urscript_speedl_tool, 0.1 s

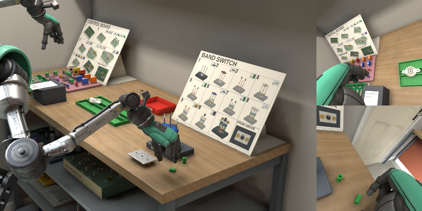R 34 634 1260, 6 99 13, 96 -2 -28, 18, tips 14 24 124, 15 70 126, 6 43 72, -10 40 63, -22 40 57. L -422 397 1798, 0 100 0, -39 0 -92, 96, tips 15 12 123, 21 -106 124, 4 -106 125, -13 -107 122, -28 -104 102. Base. Camera 1525, 0 34 94, 100 -1 0

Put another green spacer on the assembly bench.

speedl(in_tool([0.002, 0.000, -0.023, 0.10, -0.08, -1.13]), a=5) # right
rq_move(206) # right
set_thumb([0.000, 0.000, 0.000]) # right
set_index([0.000, 0.000, 0.000]) # right
set_middle([0.001, 0.000, 0.015]) # right
set_ring([0.001, 0.003, 0.011]) # right
set_little([0.000, 0.000, 0.000]) # right
speedl(in_tool([0.000, 0.000, 0.000, 0.00, 0.00, 0.00]), a=5) # left
rq_move(0) # left
set_thumb([0.000, 0.000, 0.000]) # left
set_index([0.000, 0.000, 0.000]) # left
set_middle([0.000, 0.000, 0.000]) # left
set_ring([0.000, 0.000, 0.000]) # left
set_little([0.000, 0.000, 0.000]) # left
set_base([0.000, 0.000, 0.00])
